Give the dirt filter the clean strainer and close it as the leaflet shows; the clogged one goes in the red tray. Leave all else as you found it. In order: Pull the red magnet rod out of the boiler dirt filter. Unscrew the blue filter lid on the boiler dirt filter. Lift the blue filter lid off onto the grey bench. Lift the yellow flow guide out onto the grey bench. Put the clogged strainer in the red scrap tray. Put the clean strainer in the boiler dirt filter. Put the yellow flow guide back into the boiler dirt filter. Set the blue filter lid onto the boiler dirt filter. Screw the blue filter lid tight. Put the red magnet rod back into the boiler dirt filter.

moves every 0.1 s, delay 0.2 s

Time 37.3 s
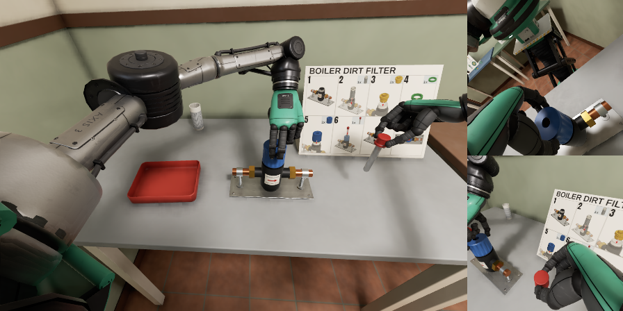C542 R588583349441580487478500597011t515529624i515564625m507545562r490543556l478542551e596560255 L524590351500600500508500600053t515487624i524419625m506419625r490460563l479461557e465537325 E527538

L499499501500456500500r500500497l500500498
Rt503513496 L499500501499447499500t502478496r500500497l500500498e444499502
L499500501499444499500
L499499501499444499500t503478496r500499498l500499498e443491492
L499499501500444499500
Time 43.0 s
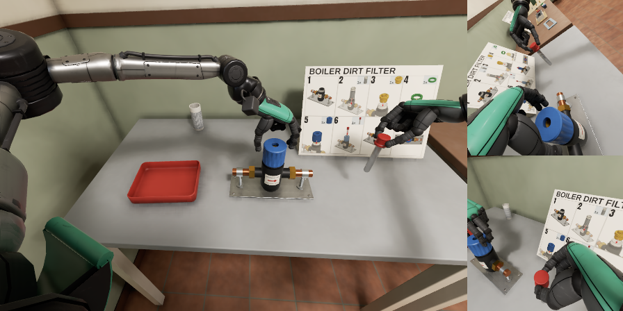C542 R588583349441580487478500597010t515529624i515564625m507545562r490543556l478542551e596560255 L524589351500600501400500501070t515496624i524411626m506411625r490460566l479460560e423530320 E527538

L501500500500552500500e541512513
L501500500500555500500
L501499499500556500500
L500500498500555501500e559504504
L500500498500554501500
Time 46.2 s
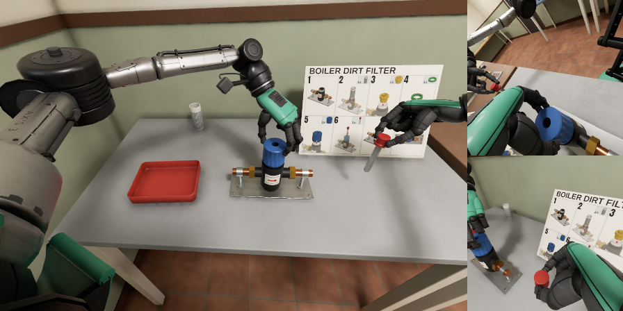C542 R588583349441580486478500597010t515529624i515564625m507545562r490543556l478542551e596560255 L524589351499600500411499546053t515487624i524419625m506420625r490459558l479459553e429533323 E527538

L499500500500456499500
L500500500500459499500r499499499e492477492
L500500500500461499500e497484495
L500501499500460500500e499497499
L500501500499457500500
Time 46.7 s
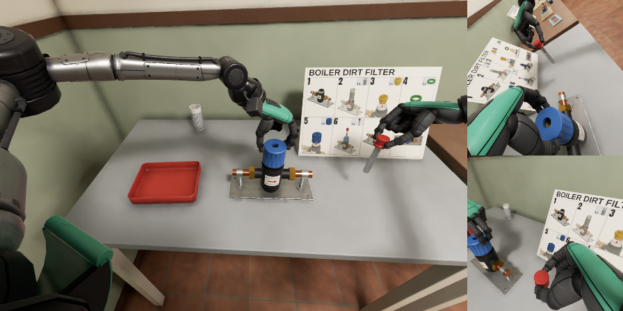C542 R588583349441580486478500597010t515529624i515564625m507545562r490543556l478542551e596561255 L524590351500600500406500466053t515488624i525420625m506420625r490458557l478458551e421523318 E527538

L500501500499454500500
L500501500500449500500
L500501500500446501500
L500501500500444501500
L500501500500444501500e552494507
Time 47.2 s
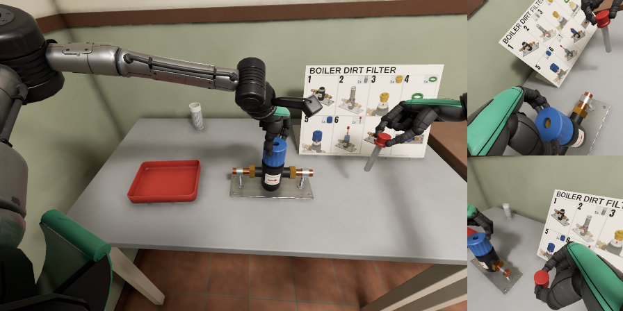C542 R588582349441580487478500597010t515529624i515564625m507545562r490543556l478542551e596560255 L524589351501600500462500407053t515488624i525420625m506420625r490458556l478458551e432521321 E527538

L500501500499444501500
L500501500499444501500t504477497i498511499r500499499
L500501500499444501500e548507500
Re499498501 L500502499499444501500e547499495
L500502499499444501500e547493490
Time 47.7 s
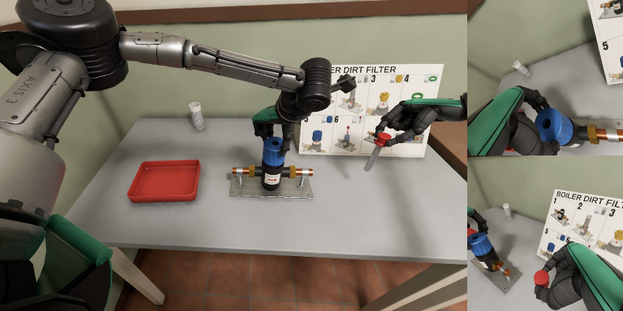C542 R588582349441580487478500597010t515529624i515564625m507545562r490543556l478542551e596560255 L523588351501600500559499419053t514488624i524421625m506421625r490457556l478458551e457521324 E527538

L501501499499446501500e539496489
L501501500498456500500e529501492
L501501500498469500500t504476496
L500501500499483500500
hold
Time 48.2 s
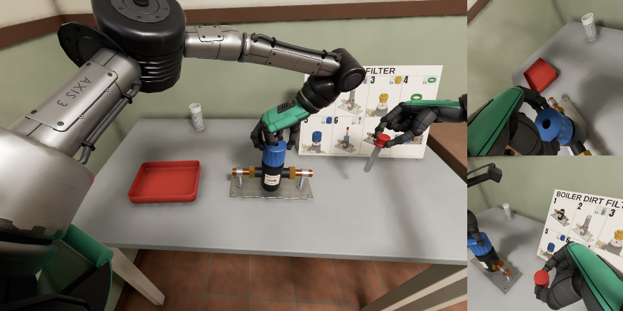C542 R588583349441580487478500597010t515529624i515564625m507545562r490543556l478542551e596560255 L523589351500600501600500496053t514488624i524421625m506421625r490457556l478458551e473520320 E527538

hold
Lt505477497i499510499m500510498
Lt502489499i499505499m500505499
Lt499500500i499500500m500500501
L501501500499501500500t500501500i500499500m500499500
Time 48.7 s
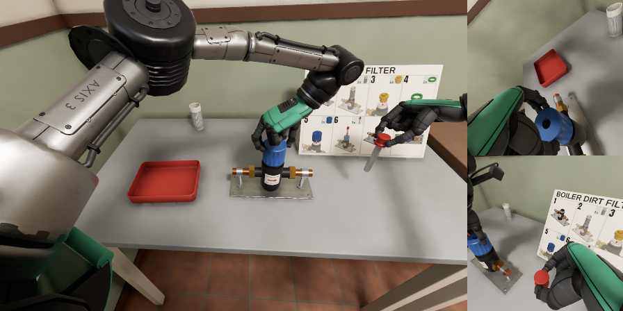C542 R588582349441580487478500597010t515529624i515564625m507545562r490543556l478542551e596560255 L523589351500600501600500505054t514489624i523420625m506420625r490457556l478458551e474520320 E527538

Lt500501500i500498500m500498500
Lt501502500i500498500m500498499
L500501499499502500500t500503500i500497500m500497500
L500500499500511500500t501507500i500493500m500492500r500501502l500500502
L500499499500523500500t501505500m500494500r500502506l500501504
L500499499500538500500t501503500r500501504l501503504e485484500
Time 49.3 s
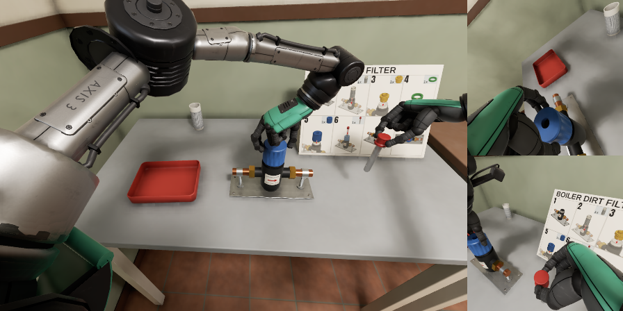C542 R588583349441580486478500597010t515529624i515564625m507545562r490543556l478542551e596560255 L523589351500600500600500498063t514493624i523415625m506415625r490457556l478458551e473520319 E527538

L500499500500549500500r500503504l501502505
L499499500501554500500r500502504l500500503e467479500
L499499499501554500500l500500503
L500499499501554500500
L500499500500555500500t500499500r500499502e454494500
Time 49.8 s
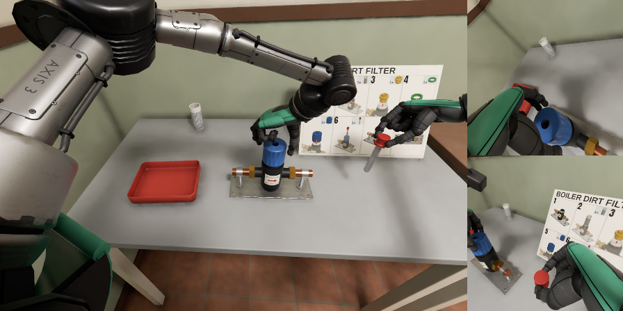C542 R588583349441580487478500597010t515529624i515564625m507545562r490543556l478542551e596560255 L523589351500600500564500423070t515496624i523411625m506411625r490461564l478460558e460511320 E527538

L500500500500555500500l501500501
L499500500500555499500
L499499500500555499500
L499499500501554499500
L499499501501548499500
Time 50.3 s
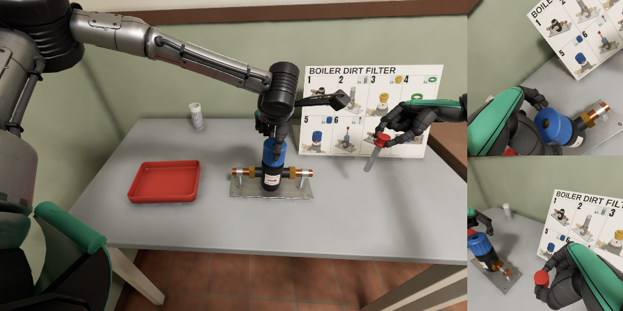C542 R588583349441580487478500597010t515529624i515564625m507545562r490543556l478542551e596560255 L524589350499600499468499405070t515496624i523411625m506411625r490460566l479461559e434513319 E527538

L499499501500543499500
L500499502500540499500
L500500502500539499500
L499500502499538499500
L499500501499538499500
